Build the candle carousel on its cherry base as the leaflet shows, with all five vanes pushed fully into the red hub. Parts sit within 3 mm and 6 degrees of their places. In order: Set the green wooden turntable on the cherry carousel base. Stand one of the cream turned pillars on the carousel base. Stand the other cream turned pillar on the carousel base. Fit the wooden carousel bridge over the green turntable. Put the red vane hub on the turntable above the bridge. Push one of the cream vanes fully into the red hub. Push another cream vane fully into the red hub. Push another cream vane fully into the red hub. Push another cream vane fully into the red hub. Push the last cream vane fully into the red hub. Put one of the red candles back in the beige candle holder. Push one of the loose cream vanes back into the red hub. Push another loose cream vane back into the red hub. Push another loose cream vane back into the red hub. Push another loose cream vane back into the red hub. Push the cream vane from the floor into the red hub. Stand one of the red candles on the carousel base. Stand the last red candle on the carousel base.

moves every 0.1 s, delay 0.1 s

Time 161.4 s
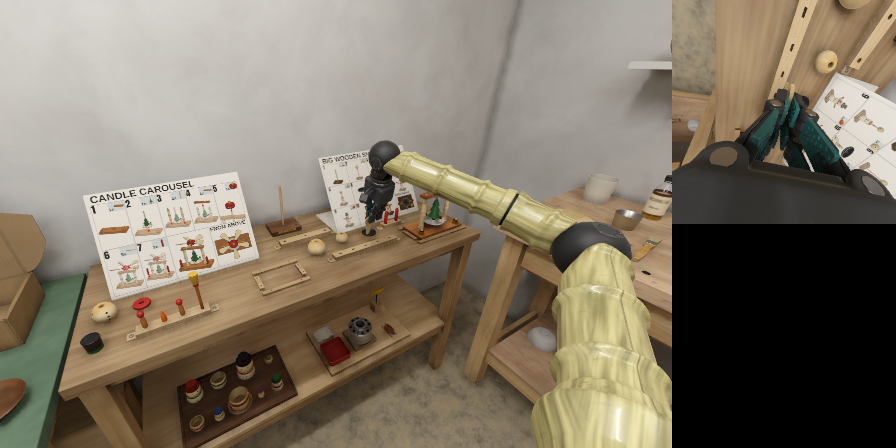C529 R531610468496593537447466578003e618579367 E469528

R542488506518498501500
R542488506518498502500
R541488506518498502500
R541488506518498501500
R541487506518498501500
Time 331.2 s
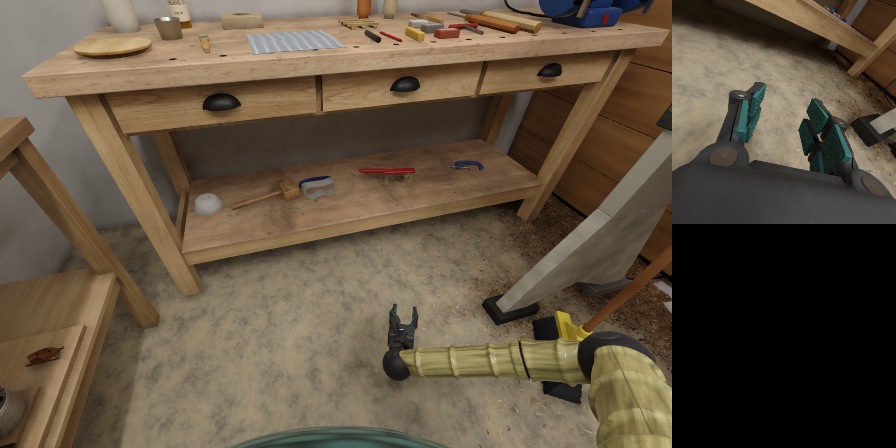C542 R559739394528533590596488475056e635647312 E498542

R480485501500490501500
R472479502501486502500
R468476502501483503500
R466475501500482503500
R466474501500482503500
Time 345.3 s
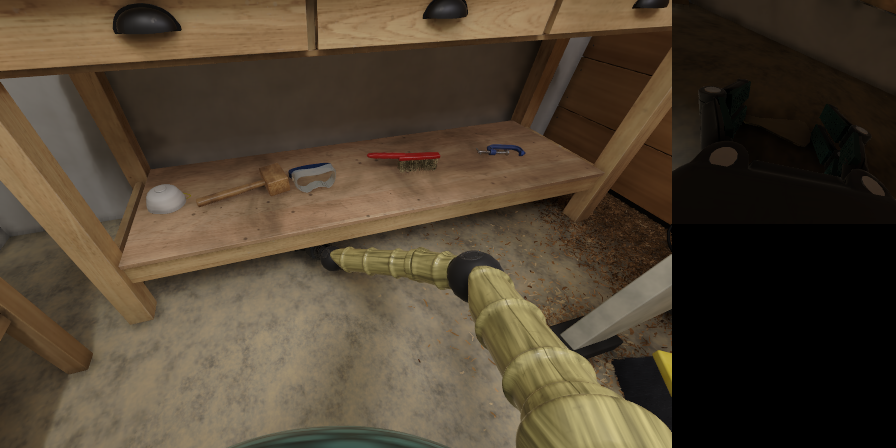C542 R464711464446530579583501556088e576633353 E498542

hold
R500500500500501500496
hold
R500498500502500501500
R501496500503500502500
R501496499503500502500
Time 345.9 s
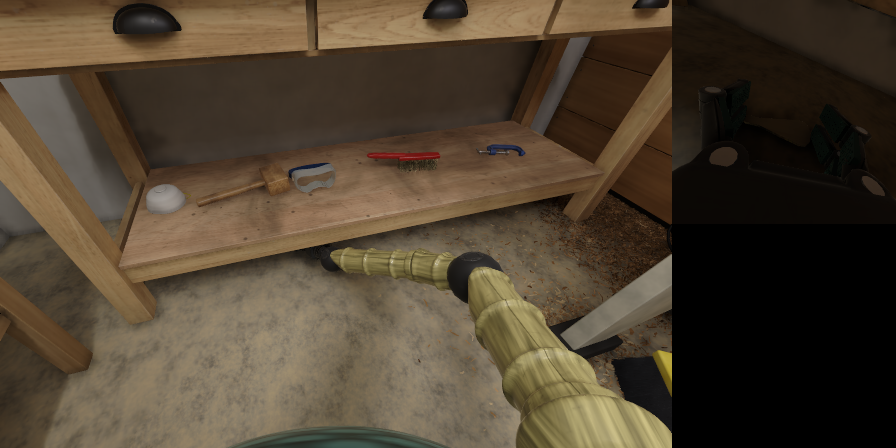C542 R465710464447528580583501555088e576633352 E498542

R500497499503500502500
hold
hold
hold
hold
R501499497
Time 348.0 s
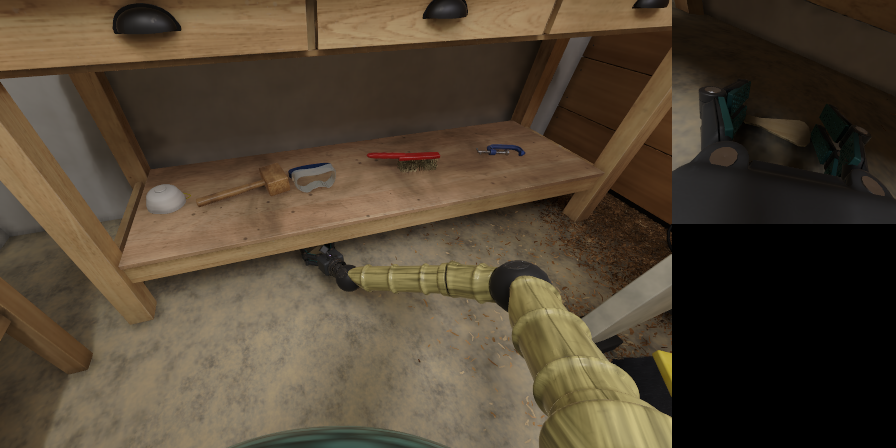C542 R478709445446525580583501556088e599633346 E498542

R510499486
R509500486
R510500485
R511500483
R512499481
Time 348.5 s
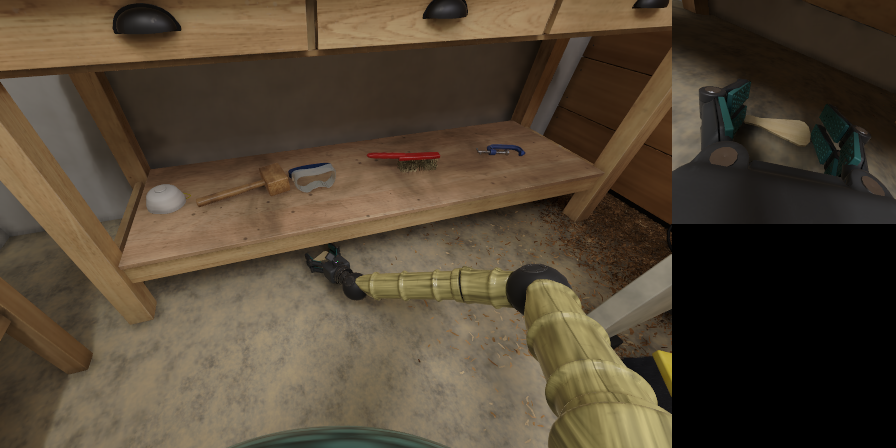C542 R483709437446525580583501556088e607632343 E498542

R514499479
R514499478
R515500478
R515500477
R514499477
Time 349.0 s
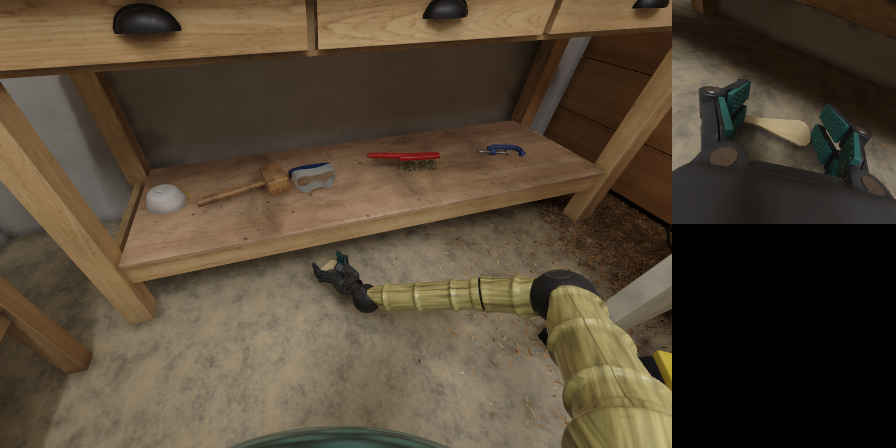C542 R491709425446525580583501556088e617631337 E498542

R511499477
R507499477500501500500
R501499476500502500500
R493499474499503499500
R487500474499504499500
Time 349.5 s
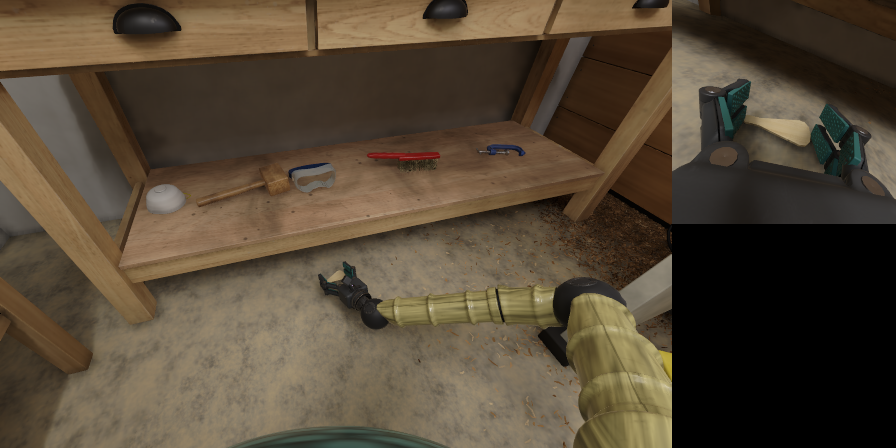C542 R496708412447525581584501554088e625631332 E498542

R482500474499504499500
R479500473499504499500
R479499473499505499500
R479500473499505499500
R479500473499504499500
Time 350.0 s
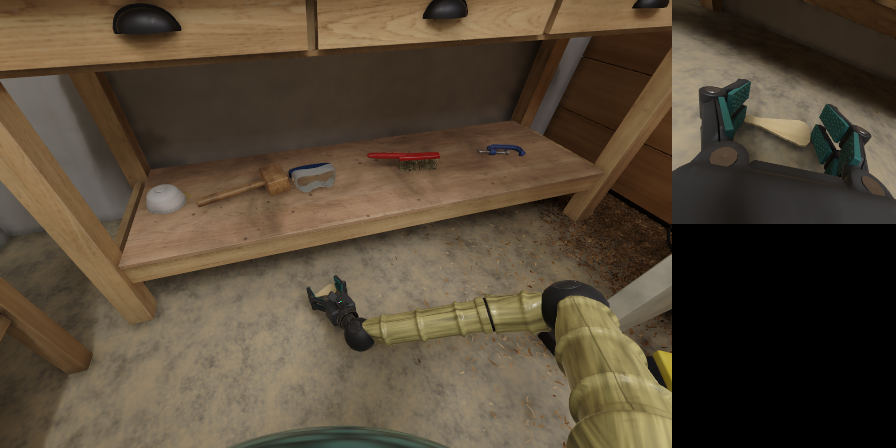C542 R487708397454528584588500548088e619635334 E498542

R479500473499504499500
R479500473499505499500
R479499473499505499500
R479499473499505499500
R478500473498504500500
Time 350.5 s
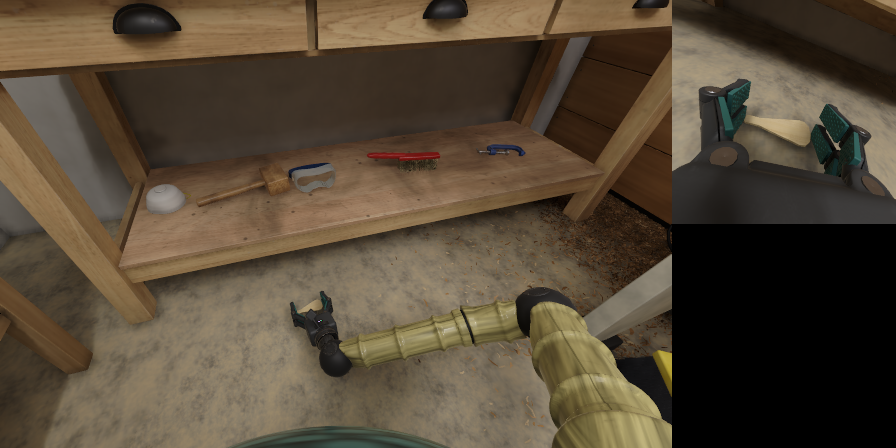C542 R475708382462531587592499540088e609643335 E498542

R480500475499504500500
R485502479499503499500
R489503486499502499500
R494504493
R498504498500501500500
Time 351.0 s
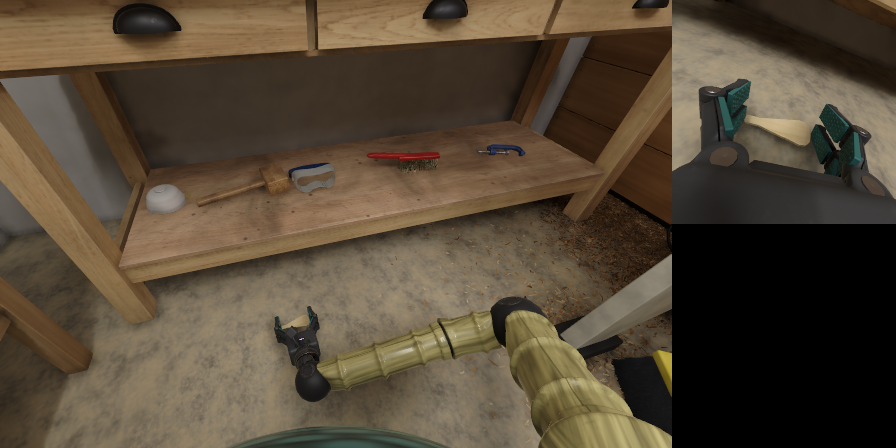C542 R466708369468534589594499534088e598651335 E498542

hold
hold
R500500500
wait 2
R500502500
R500504500
hold
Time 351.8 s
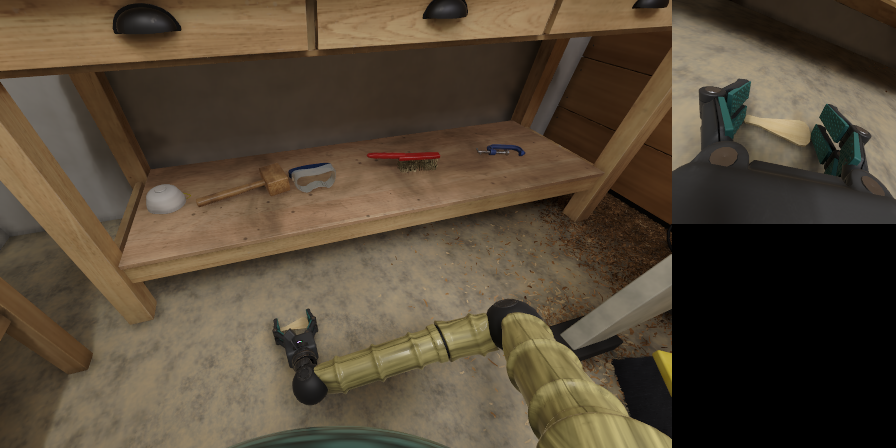C542 R466710369469534589594499533088e597653334 E498542

hold
R500500500
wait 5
R500500501500500500512
hold
hold
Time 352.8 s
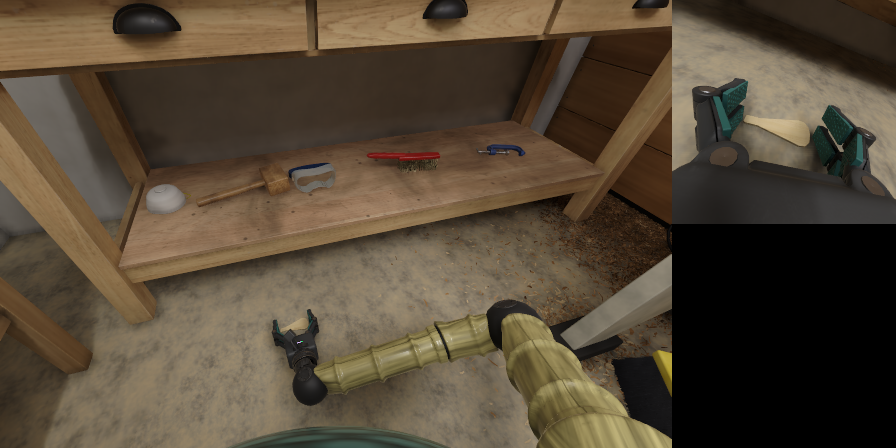C542 R466711369469534589594499533100e597653334 E498542

hold
R500498500
R500495500
R500490500
R500485500500500499500
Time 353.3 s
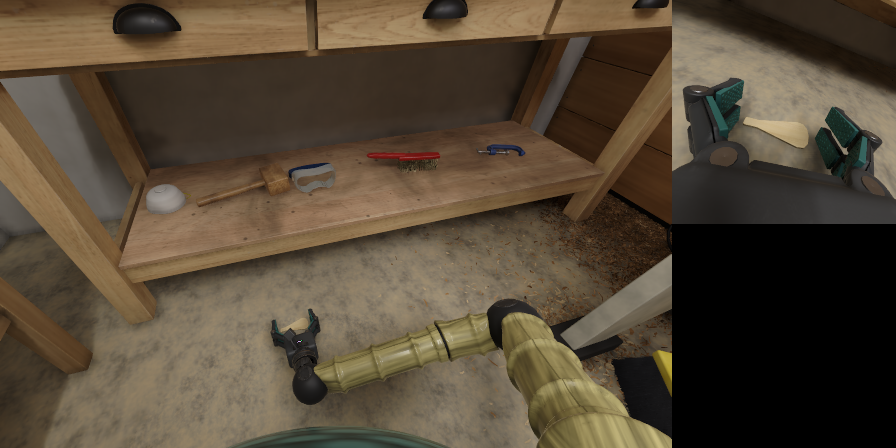C542 R466709369469534589594499533100e597652334 E498542

R499484500498499497460
R499488500495497495460
R500491501493496492460
R500495501491495489466
R499497501490494487500
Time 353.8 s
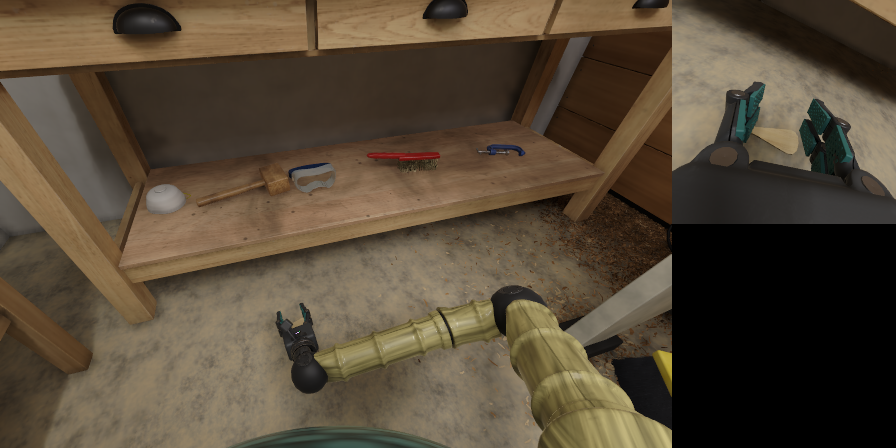C542 R466703369469544584592493538054e599646338 E498542

R499498500489494487500
R500497501488494487500
R500497501488494487500
R500497501489494487500
R500497501489494486500
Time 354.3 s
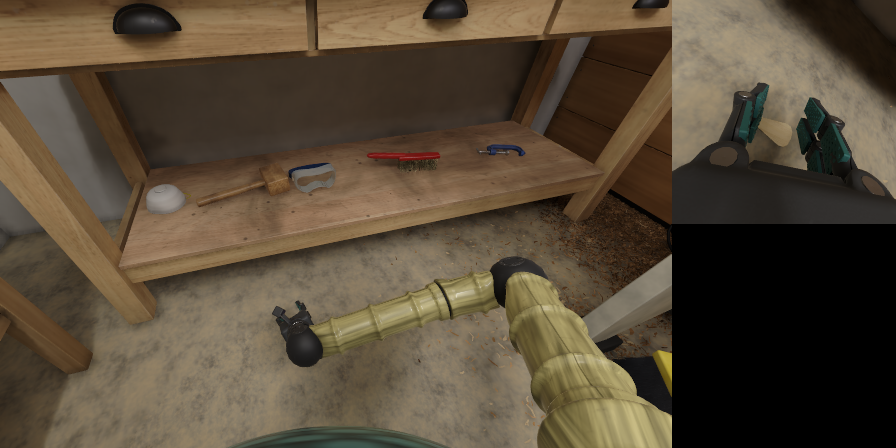C542 R465701369473567570583480552050e597632347 E498542

R500497501489494486500
R500497501489494487500
R500497501488494487500
R500496501488494487500
R500496501489494487500e484481510
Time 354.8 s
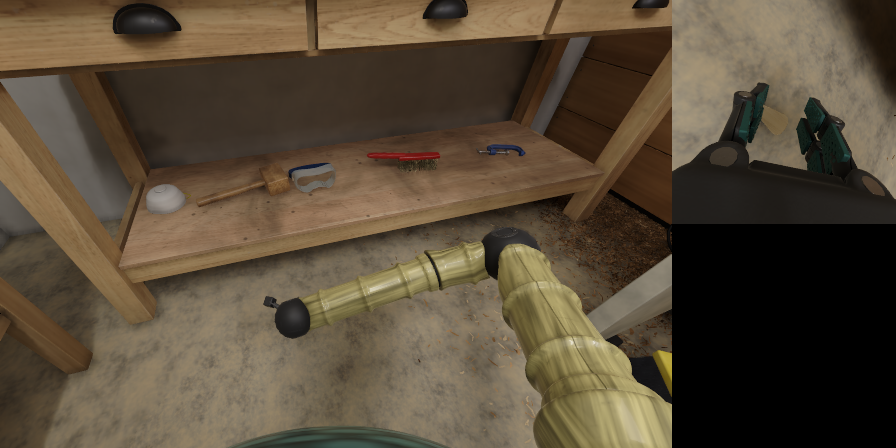C542 R466700369485585551570472566050e590617355 E498542

R501497501489495487500
R500497501489495487500
R500496501489494486500
R501497501489493487500
R500497500490493489500
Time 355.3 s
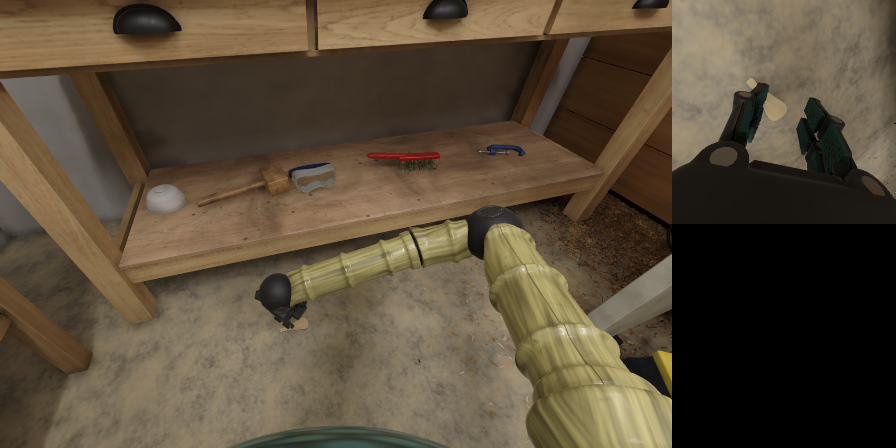C542 R466698370503595532554471579050e580607361 E498542

R501498501491492492500
R501498501492491495500
R501500501493490498500
R501500501494489501500
R503501501495487504500e515501497
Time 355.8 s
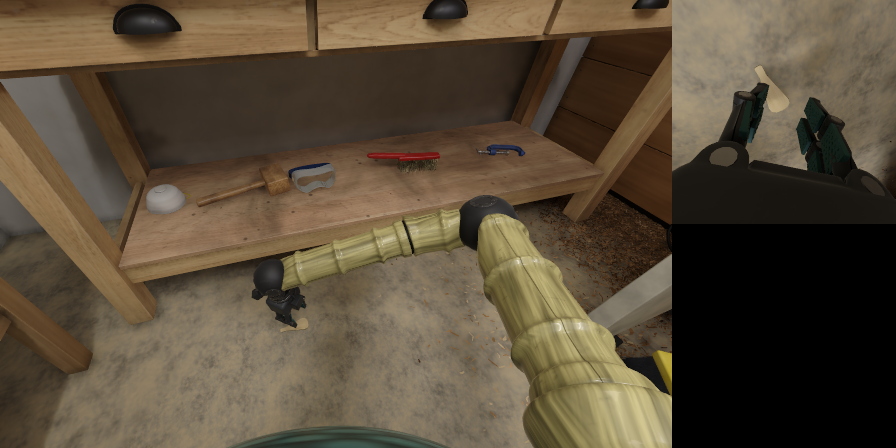C542 R466698370508598519536479591050e576602363 E498542

R502501501496486506500
R502502500496486508500
R503502501496486510500
R503503501496485510500
R502503500496485510500e525509491
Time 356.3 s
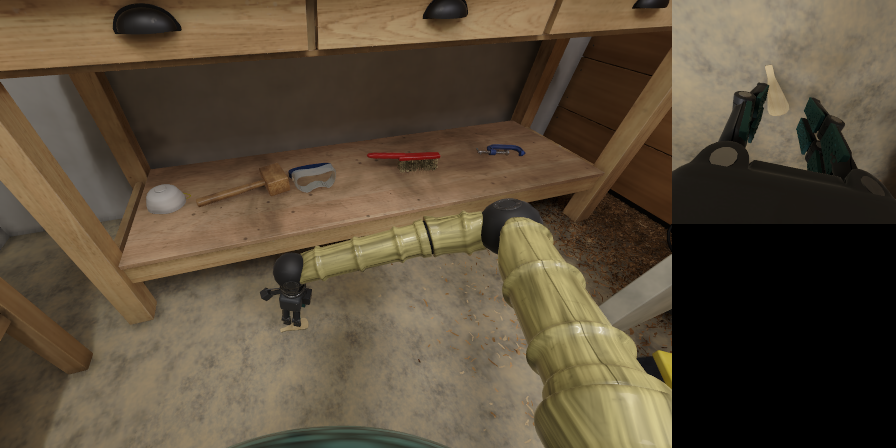C542 R468699370491599511512490599050e586603360 E498542

R502503499495486510500
R503503500495486510500
R503502501496485510500
R503503500496485510500
R503503500496486509500
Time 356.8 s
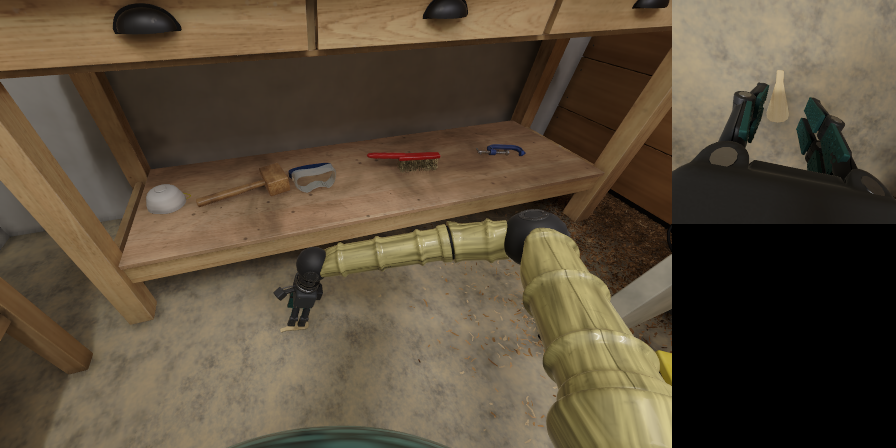C542 R469700370471596497485498599050e598606356 E498542

R503504500496487509500
R502506500497490507500
R501510501499494504500
R501512500499497502500
R501510500
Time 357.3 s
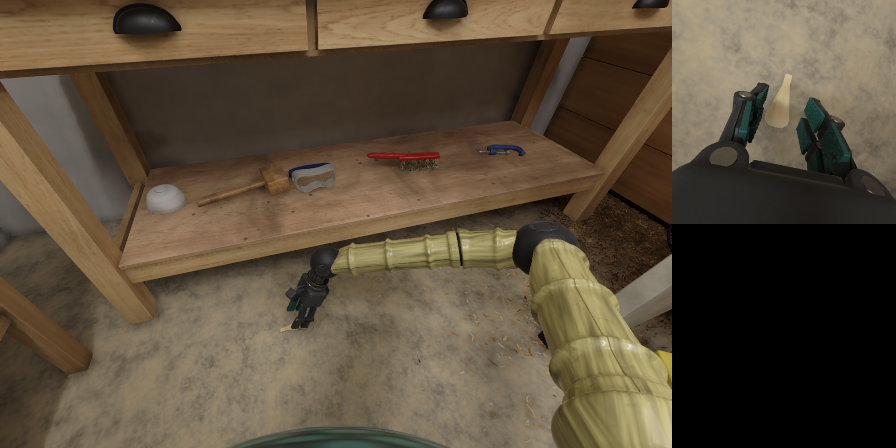C542 R470704370461591486467500594050e604611353 E498542

R500505500
hold
Re502504498
R500500500
hold
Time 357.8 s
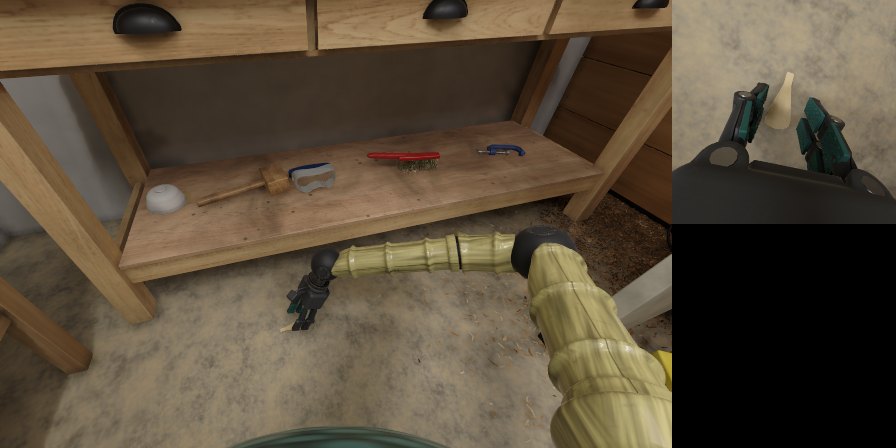C542 R470706370461591486466500594050e604613352 E498542

R500500500
R500501499
R500503499
R500505499
R500505500
R500505500
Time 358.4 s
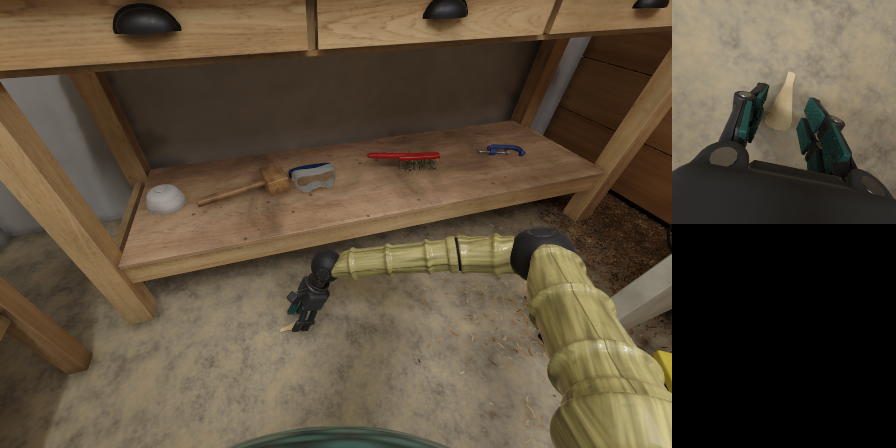C542 R470707370461591486466500594050e603614352 E498542

R500505500
R500506500
R500506500
R500506500
R500504500
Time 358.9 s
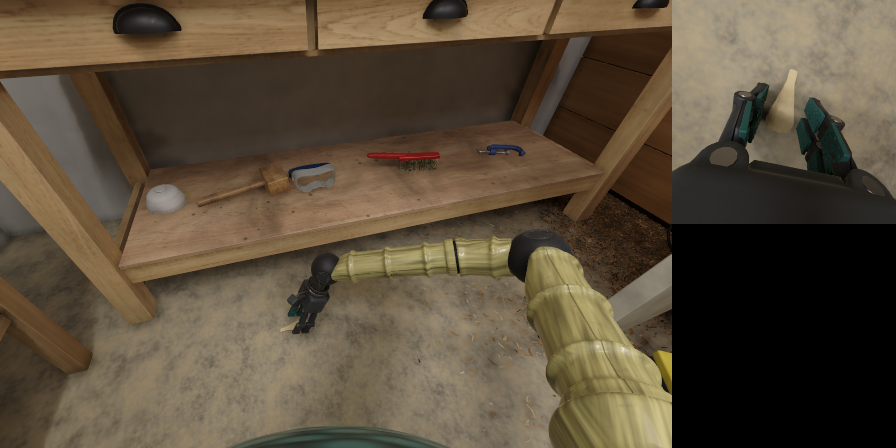C542 R470710370461591486466500594050e603616351 E498542

R500500500
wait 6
R500500500500500500460
R500500500500500500460
R500500500500500500460
R500501500500500500461
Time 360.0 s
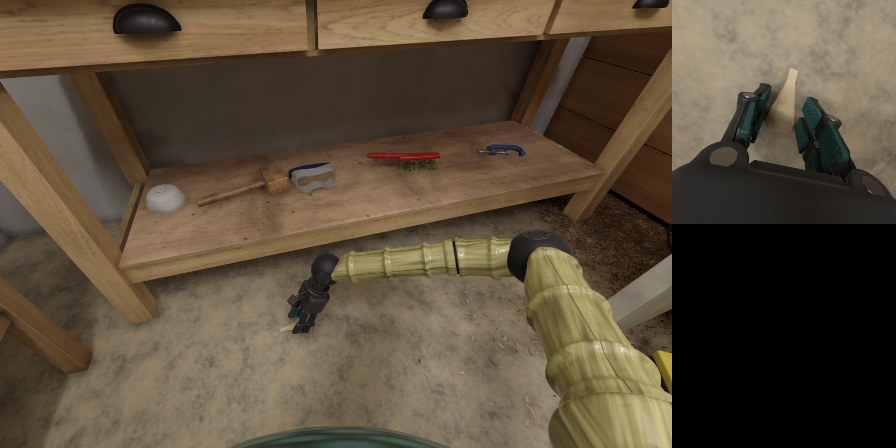C542 R470710370461591486467500594039e603616352 E498542

R500500500
R500498500
R500496500
R500491500
R500486500
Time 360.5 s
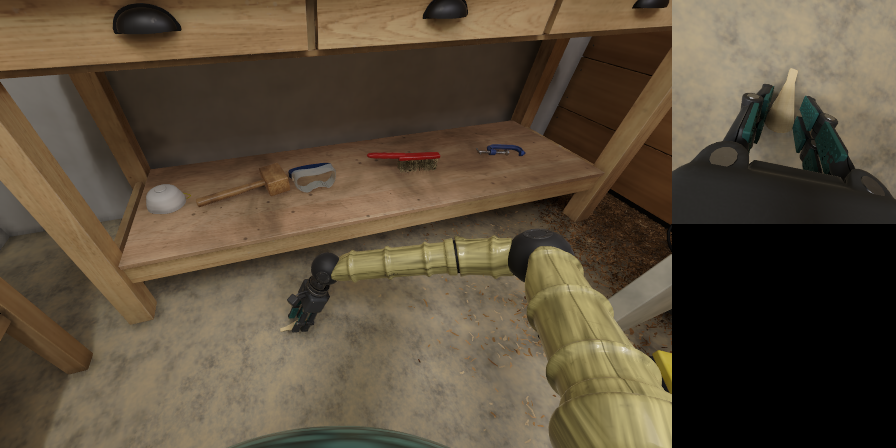C542 R470709370461591486467501594038e603615352 E498542

R500484500
R500486500
R500490500
R499493501
hold
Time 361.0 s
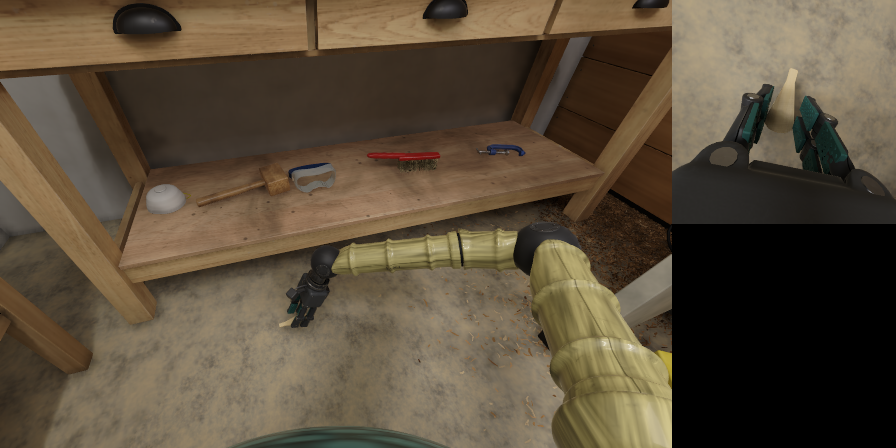C542 R470702370461591486467500594038e604611352 E498542

R500499500
hold
hold
R500493499
R500484497
R500471495
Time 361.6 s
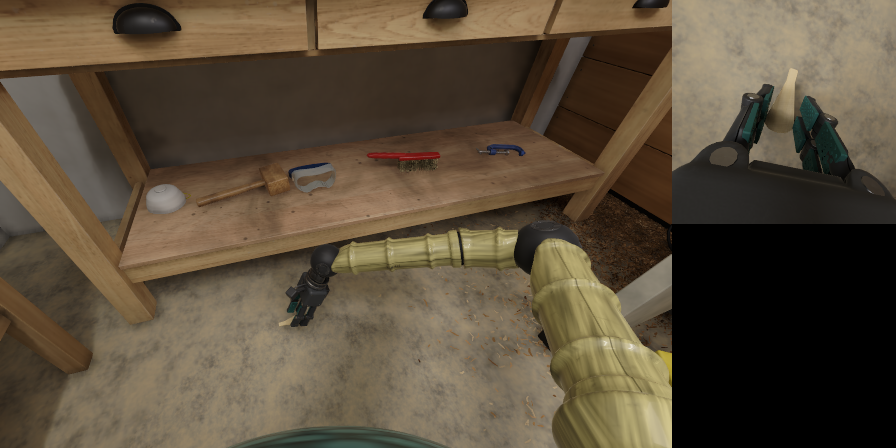C542 R470701370461591486467500594038e604610352 E498542

R500460493e508482501
R500452493500501500500e511479500
R502451493
R504450495500502500500
R506450496499504500500
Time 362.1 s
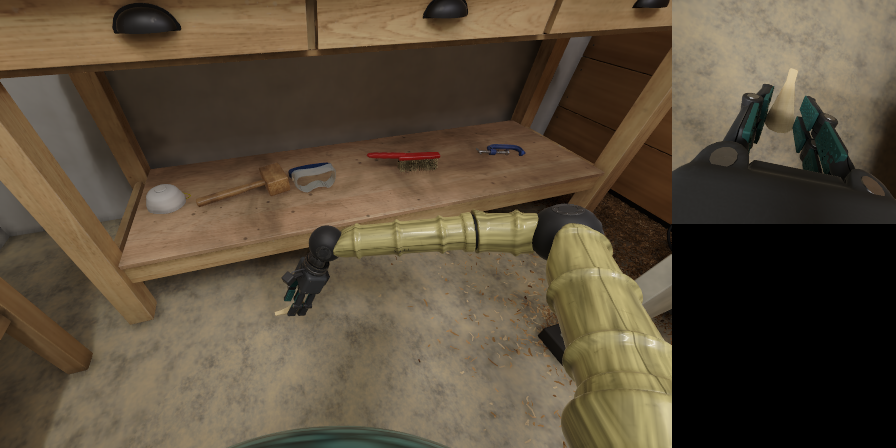C542 R470679367461591487468500595038e609599353 E498542

R510450498499506500500e516475495
R512451499500507500500
R513451499500508500500
R514451500499508500500
R515451501499508500500
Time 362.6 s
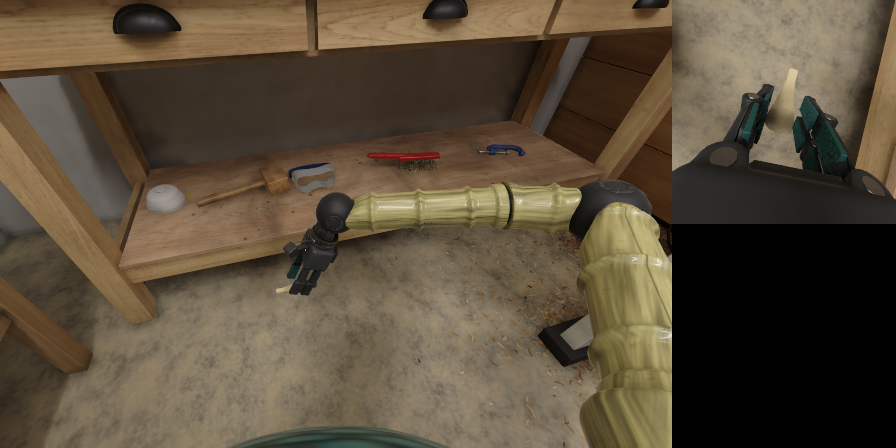C542 R476651365459591492479500598038e618583350 E498542

R514451501500508500500e516478490
R514450501500509500500
R514452501499509500500
R515451500499508500500
R515452500500508500500
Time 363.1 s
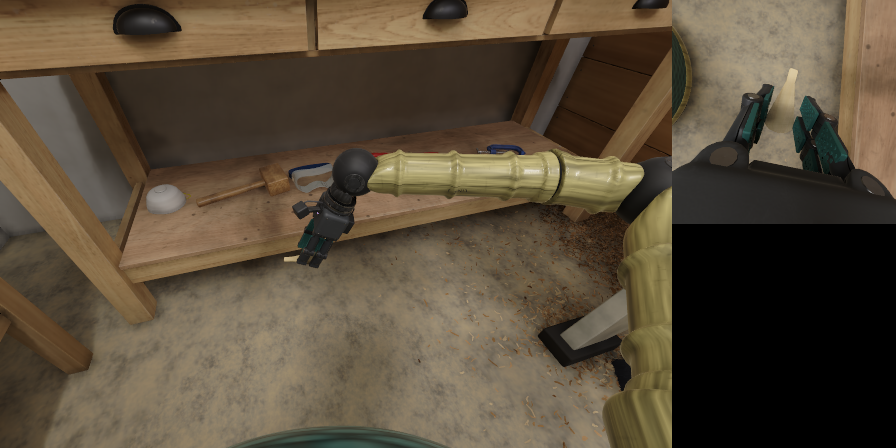C542 R484624366458591498496500600038e628569344 E498542

R515451501500508500500e513476487
R514451501500508500500e510478488
R514452501500509499500e510477488
R514451500500509499500e509477488
R514453500499508500500e508476487
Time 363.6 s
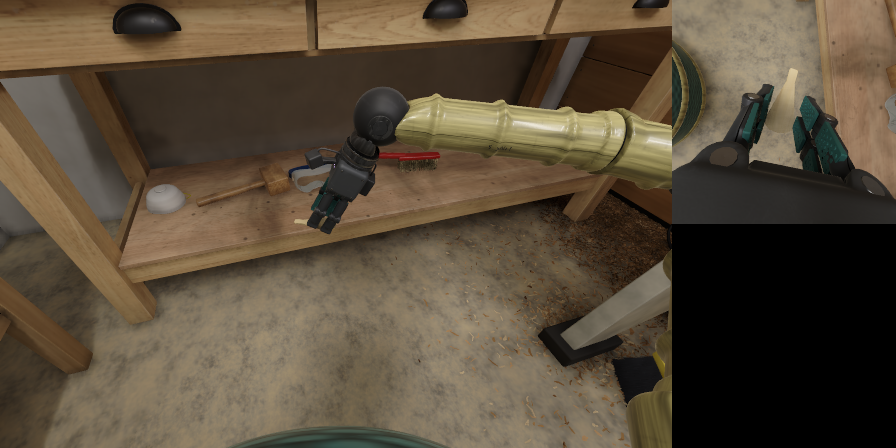C542 R493597366458591505512500599038e635555337 E498542

R513456501499507500500e509478487
R511462501500506500500e505483490
R509470501500505500500e504487492
R506480500500504500500e502491495
R503488500
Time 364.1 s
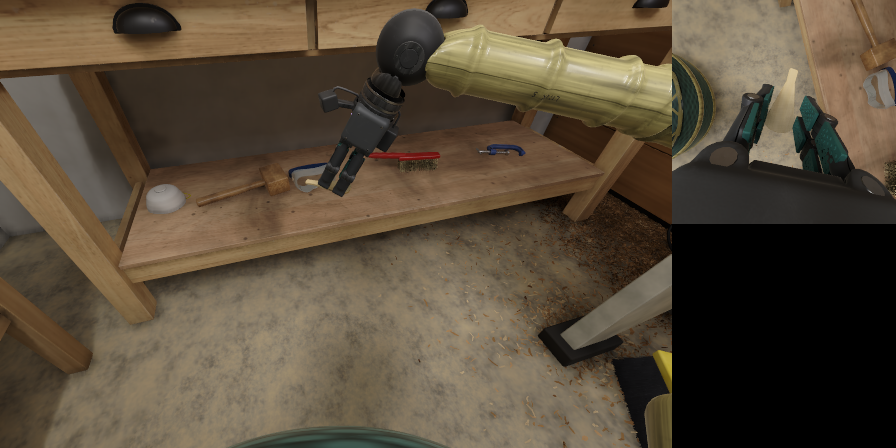C542 R500575366459591510525500597038e638544331 E498542

R501496500500501500500
R500499500
hold
hold
R500499500
R500497500
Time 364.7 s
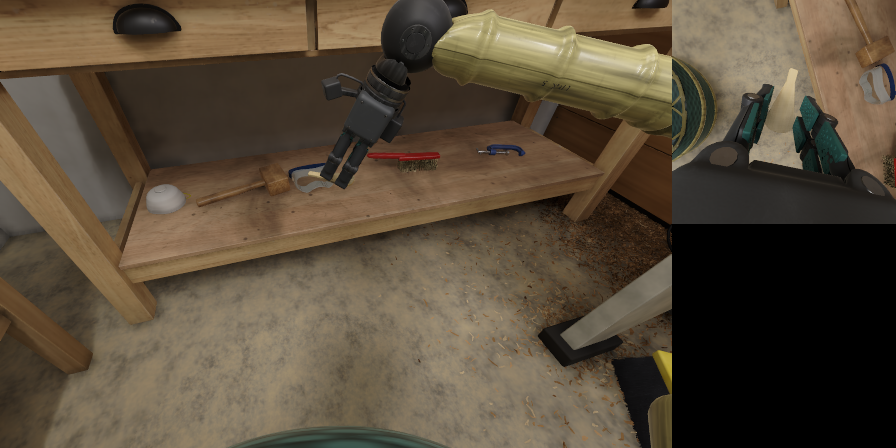C542 R501572366460591511527500596038e639543330 E498542

R500494500e500493500
R500490500e500489501
R500487500e500487500
R500486500e499485500
R499481500e499481500
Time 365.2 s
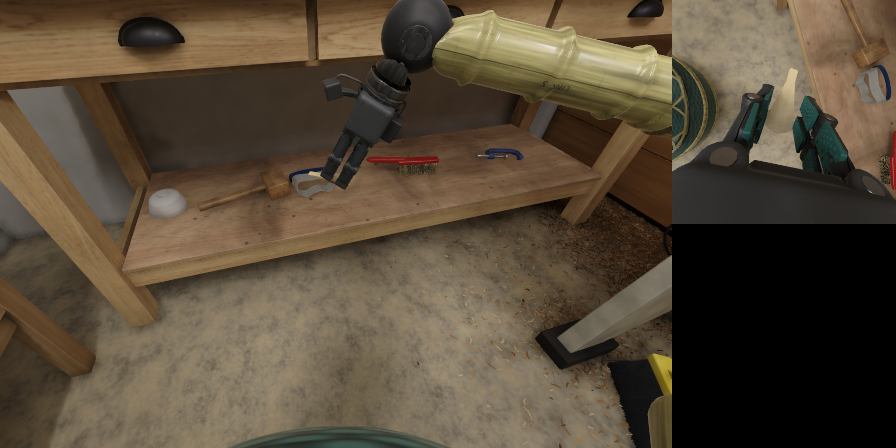C542 R501572366460591511527500596038e639544330 E498542

R499477499e499478500
R500476500e499478500
R500475500e499477500
R500477500e499478500
R500479500e500479500
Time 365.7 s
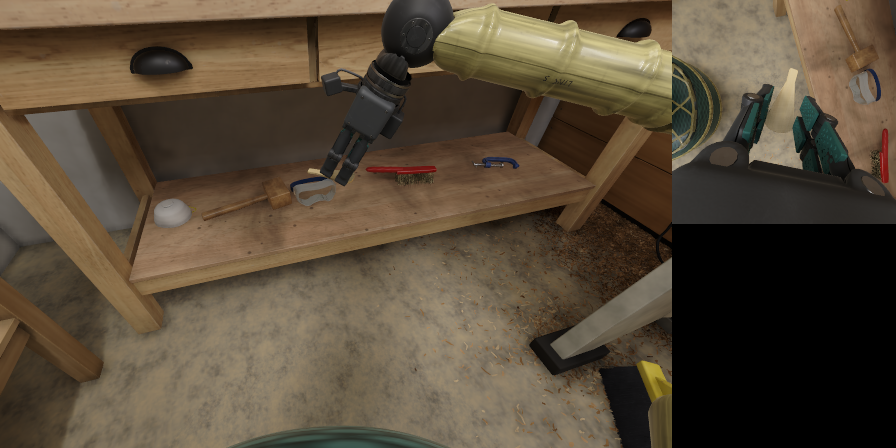C542 R501570366460591511527500596038e639544330 E498542

R500479500e500479500
R500477500e499478500
R500479500e499479500
R500481500e499480501
R499480500e499479501
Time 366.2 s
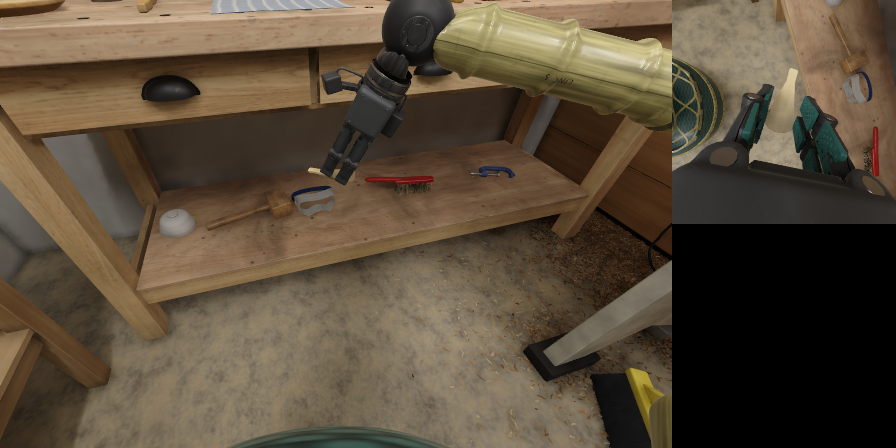C542 R501570366460591511527500596038e638543330 E498542

R499478500e499478500
R500479500e500480500
R500479500e500480500
R500479500e500479500
R500480499e500479500
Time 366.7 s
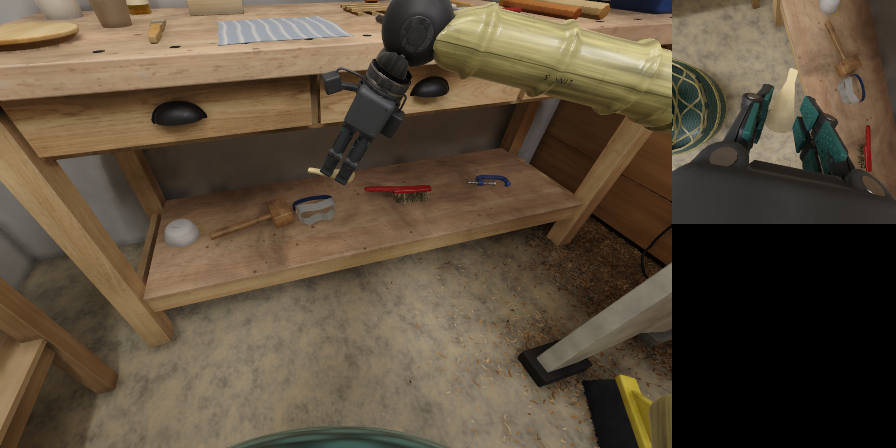C542 R501570366460591511527500596038e638543330 E498542

R500479499e500479500
R500479500e499479500
R499480500e499480500
R499481500e499481500
R500482500e500482500
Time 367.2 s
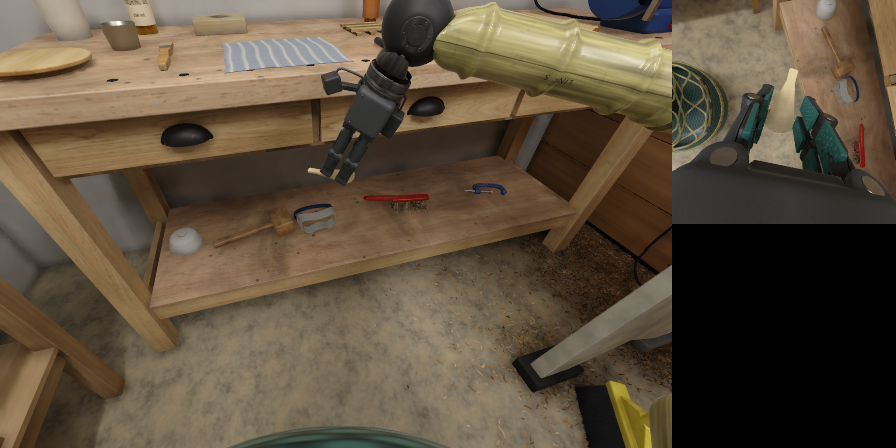C542 R500570366460591511527500596038e638543330 E498542

R500482500e500482501
R500480500e500479501
R500478500e500477500
R500477500e500477500
R500478500e499478500
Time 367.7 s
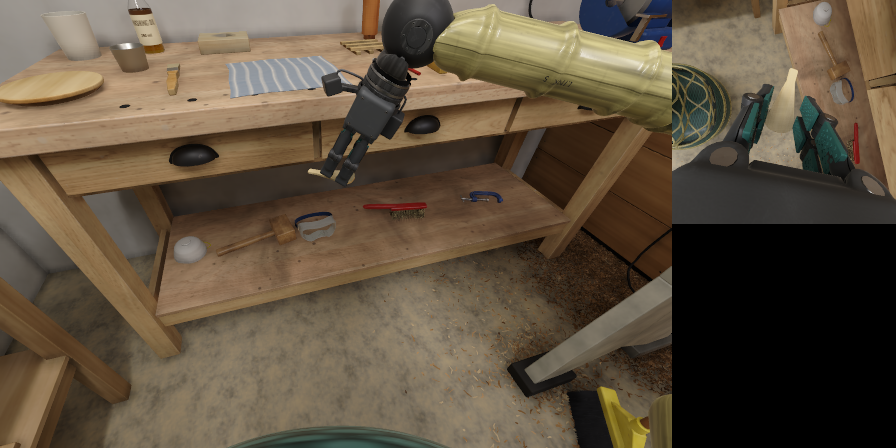C542 R501570366460591511527500596038e639544330 E498542

R499478500e499479500
R499480500e499480500
R500482500e500481500
R500480499e500480500
R500479499e500480501
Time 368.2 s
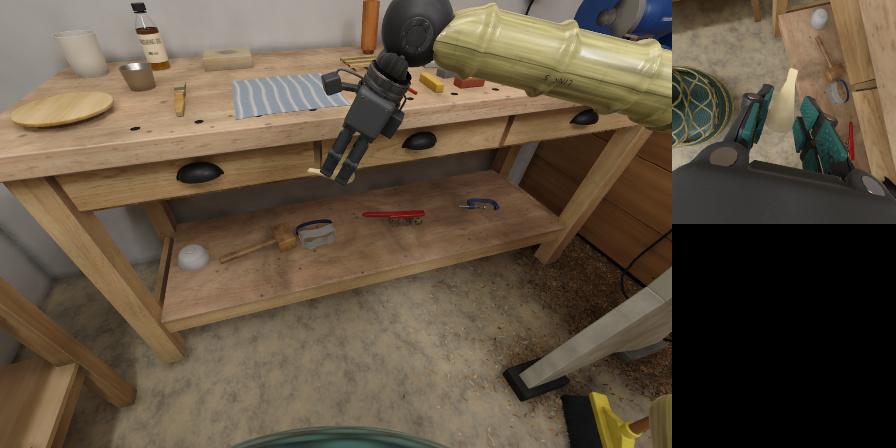C542 R501570366460591511527500596038e638543330 E498542

R500479500e499479501
R500478500e499478500
R499478500e499478500
R499479500e499479500
R500481500e500481500
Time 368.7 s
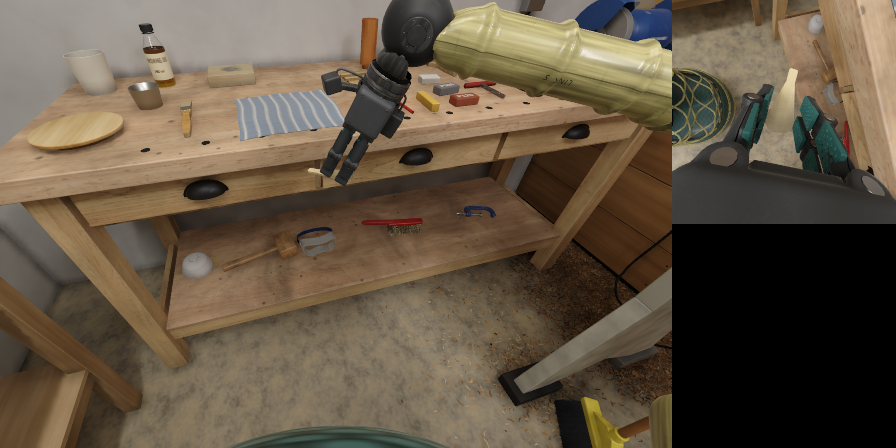C542 R500570366460591511527500596038e638543330 E498542

R500480500e500481500
R500481500e500481501
R499483500e500481501
R499485500e500482501
R500488499e500486500
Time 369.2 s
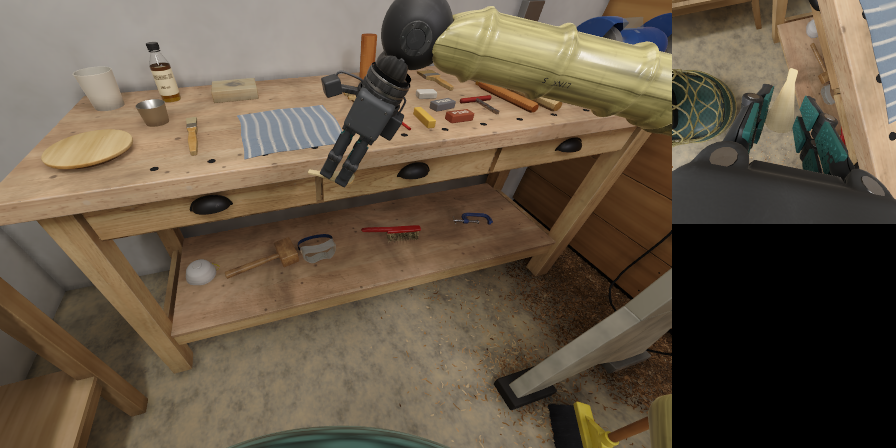C542 R500571366460591511527500596038e639544330 E498542

R500492499e499491500
R500495500
hold
hold
hold
hold
